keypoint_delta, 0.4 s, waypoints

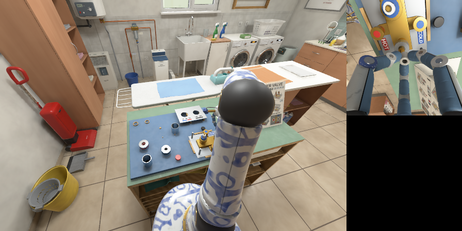R 248 533 481, 0 100 0, 46 0 89, 13, tips 0 -14 146, 13 8 146, -13 7 146. Base. Camera 685, 0 68 73, 100 0 0

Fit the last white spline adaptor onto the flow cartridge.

R520496495508501513497501488t500505498i494497497m506496497 B500500500
